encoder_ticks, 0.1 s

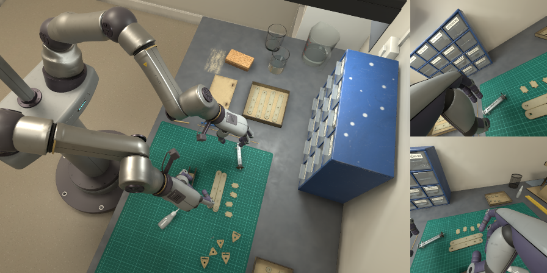R joints -18 55 70 -27 27 67, 710 -17 145, -2 56 -83, 91 -32 -24, 20, tips 17 22 116, 26 81 114, 6 36 98, -11 31 88. L joints -11 57 73 -70 40 81, 737 184 108, 0 0 -100, -91 -40 -1, 44, tips 16 -21 137, 25 -82 138, 5 -82 138, -11 -31 88. Camera 843 -230 1010, -20 39 -90, 88 47 1
1842,2673,2849,1746,2352,2810,20,17,22,116,26,81,114,6,36,98,-11,31,88,1927,2691,2880,1255,2498,2966,44,16,-21,137,25,-82,138,5,-82,138,-11,-31,88

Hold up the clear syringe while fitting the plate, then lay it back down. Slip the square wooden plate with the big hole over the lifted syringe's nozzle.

1841,2673,2849,1744,2352,2812,20,17,22,116,26,81,114,5,37,98,-11,31,88,1923,2675,2897,1261,2502,2964,45,16,-21,137,25,-82,138,5,-83,138,-11,-30,88
